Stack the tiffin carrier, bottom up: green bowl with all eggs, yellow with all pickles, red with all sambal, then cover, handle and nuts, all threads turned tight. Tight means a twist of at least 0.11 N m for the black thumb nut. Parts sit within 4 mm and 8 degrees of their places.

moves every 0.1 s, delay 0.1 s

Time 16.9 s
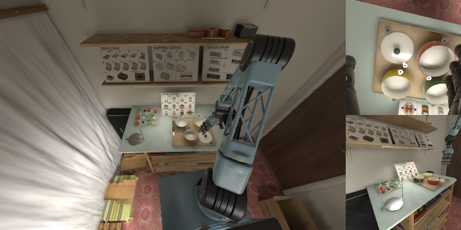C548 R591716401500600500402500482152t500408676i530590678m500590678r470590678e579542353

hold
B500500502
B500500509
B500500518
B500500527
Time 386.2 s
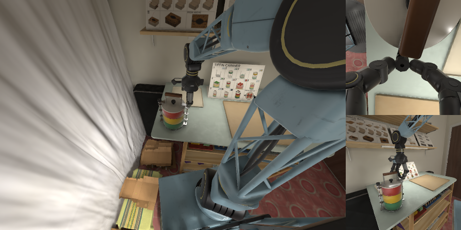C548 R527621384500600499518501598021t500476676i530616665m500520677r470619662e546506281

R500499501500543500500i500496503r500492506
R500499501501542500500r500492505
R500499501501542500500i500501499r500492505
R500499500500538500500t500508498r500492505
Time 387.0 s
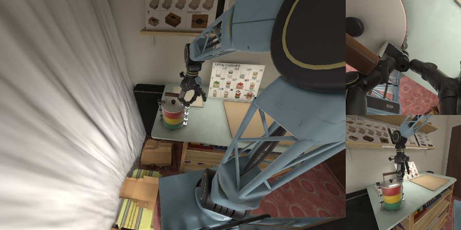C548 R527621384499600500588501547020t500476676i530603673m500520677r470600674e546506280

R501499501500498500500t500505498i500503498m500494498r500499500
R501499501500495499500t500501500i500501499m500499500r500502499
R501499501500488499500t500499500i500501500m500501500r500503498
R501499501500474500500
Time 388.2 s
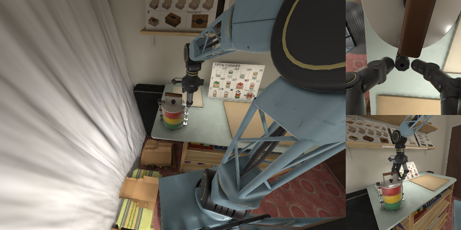C548 R527621385500600500491500600027t500473675i530606672m500523677r470604672e546506280

R500500500500459500500i500513490r500514490
R500500500500461500500i500510492r500511491
R499500500500475500500t500500501i500509492m500501501r500507494
R499500500500490500500i500506494r500505495
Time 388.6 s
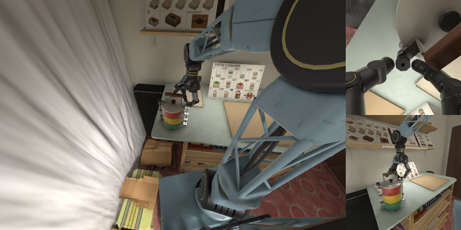C548 R527621385500600500443500582028t500473675i530618663m500524677r470619662e546506280

R500500500i500505496r500503497
R501500500r500502498
R501500500500502500500t500502500m500498500r500502499
R500500500500505500500t500506500m500494500
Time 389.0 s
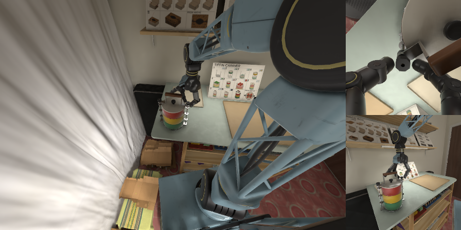C548 R527621385500600500436500577029t500473676i530625656m500525678r470624657e546506280

R500500500500511500500
R500500500500523500500t500502499m500497499r500499501
R500500500500535500500t500504498i500499501m500494497r500497502
R500500500500541500500t500507497i500494505m500490496r500493506
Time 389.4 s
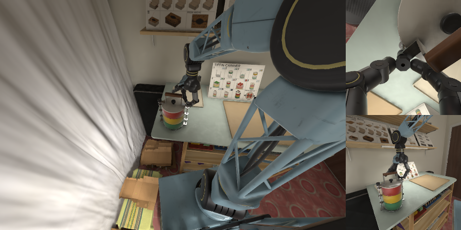C548 R527621384500600500456500590022t500476676i530624658m500521678r470625657e546506280

R500500500500542500500t500508497i500490508m500489496r500493506
R500499500501542500500r500492506
R500499500501541500500i500492506r500492506
R500499500500541500500i500492505r500492506
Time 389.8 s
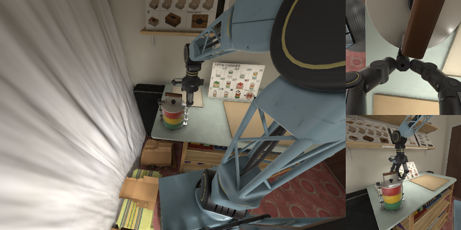C548 R527621384500600500515500599020t500477676i530615665m500519677r470616664e546506280

R500499501500542500500i500492505r500492505
R500499501500542500500i500492505r500492505
R500499501500542500500i500492505r500492505
R501499501500541500500i500492505r500492505
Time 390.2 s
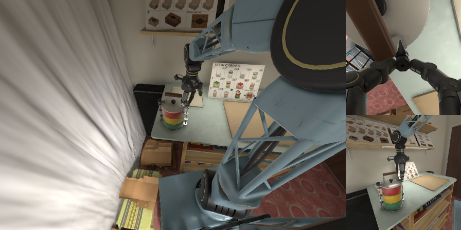C548 R527621384500600500563500578020t500476676i530607670m500519677r470607670e546506280

R501499501501528500500
R500499501501512500500
hold
hold
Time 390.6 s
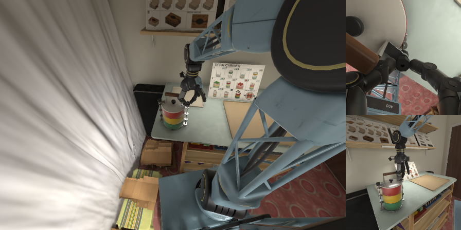C548 R527621384500600500589500546020t500476676i530599675m500519677r470600675e546506280

R501499501500495500500t500507498m500492497
R501498502500489500500t500503499m500497499
R500498502500476500500t500499500m500501500
R500499501500464500500
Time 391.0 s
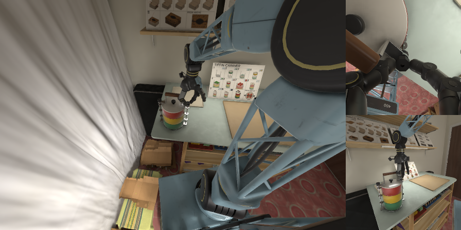C548 R527621384500600500586500552020t500476676i530599675m500519677r470599675e546506280

R501499501500458500500m500501500
R501500500500458500500t500500499m500501500
R500500500500458500500t500499500m500502500
R500500500500458500500
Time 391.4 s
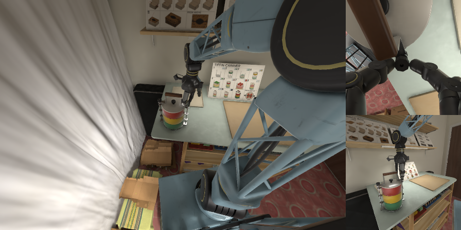C548 R527620385500600500546500589024t500474676i530599675m500520678r470599675e546506280

R500500500500458500500t500499500
R500500500500458500500
R500500500500458500500t500500499i500503498m500501500r500503498
R500500500500458500500t500501500i500514492m500502500r500514492
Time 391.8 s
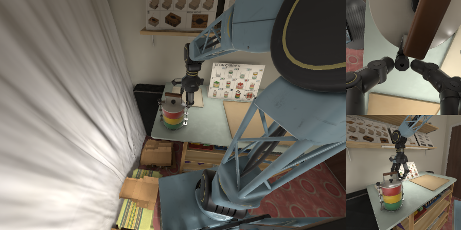C548 R527621385500600500487500599026t500473676i530599675m500522678r470599675e546506280

R500500500500459500500i500519487r500519487
R500500499500472500500i500517488r500516488
Ri500509492r500509492
R500500500500498500500m500501500r500509493
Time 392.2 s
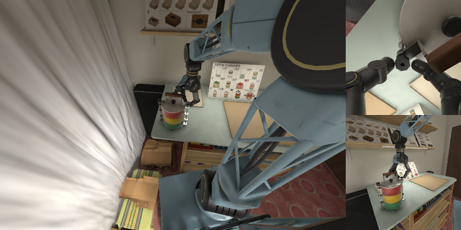C548 R527621385500600500437499578027t500473676i530614666m500524678r470613666e546506280

Ri500508493
Rr500504496
Rt500501500i500509493r500506495
R500500500499504499500t500505500m500496500
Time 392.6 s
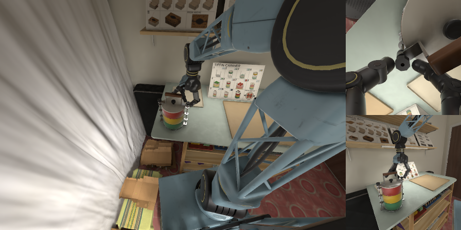C548 R527621385500600500436499577028t500473676i530618663m500525678r470620661e546506280

R500500500499509499500
R500500501500521500500t500505500m500496500
R500500501500533500500t500501500m500499500
R499500500500540500500t500504498i500498502m500496498r500500499
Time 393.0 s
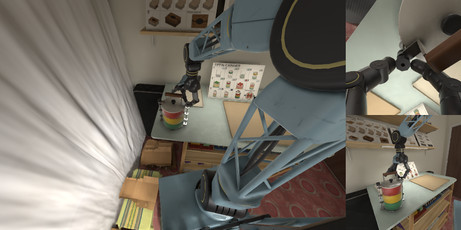C548 R527621385500600500448501585023t500476676i530624657m500522678r470623659e546506280

R499501501500542500500t500507497i500493506m500491497r500496503
R499500500501542500500t500509497m500490497r500493506
R499500501501542500500i500492506r500493506
R499500501500542500500i500492506r500494504
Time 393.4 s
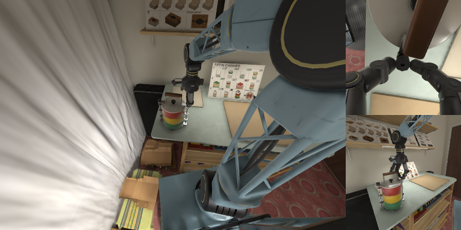C548 R527621385500600499504501600021t500476676i530619661m500520677r470616664e546506281

R499500501500542500500i500492506r500495504
R499500501500541500500i500492505r500495503
R499500501501541500500i500492505m500492497r500494504
R500500502501542500500i500492505
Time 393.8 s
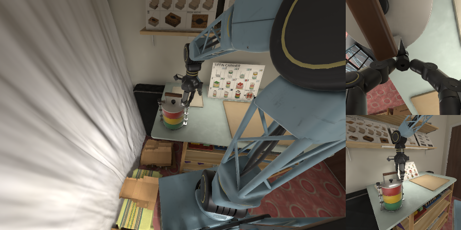C548 R527621384500600499560501580021t500476676i530610668m500520677r470610669e546506281

R500500502500532500500i500492505r500496503
R500500502500516500500i500492504r500498501
Ri500495502r500500499
Ri500497501r500503498
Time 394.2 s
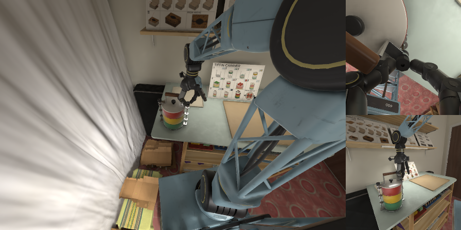C548 R527621384500600499588500547021t500476676i530600674m500520677r470605672e546506280

Ri500496501r500506497
R500500502501497500500t500504499i500499501m500496499r500504498
R500500502501493500500t500499500i500501500m500500501r500498501
R500500502501482500500m500501500r500496503
